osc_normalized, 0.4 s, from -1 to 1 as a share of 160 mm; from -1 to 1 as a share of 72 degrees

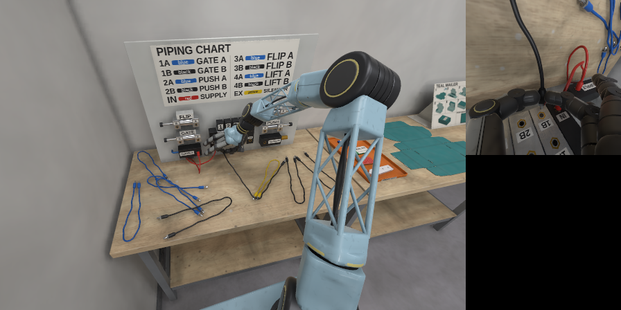R 809 5 99, 28 45 -85, -2 89 46, 6, tips 0 -18 158, 30 94 176, 0 11 161, -30 94 177. Base. Head -16 40. Camera 22 180 750, 74 -21 -64, -28 -96 0

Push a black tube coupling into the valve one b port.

[0.072, -0.004, 0.048, 0.005, -0.001, -0.033, 1.00, 0.000, 0.000, 0.000, 0.000, 0.000, 0.000, 0.000, 0.000, 0.000, 0.000, 0.000, 0.000, 0.000, 0.000, 0.000, 0.000, 0.000]
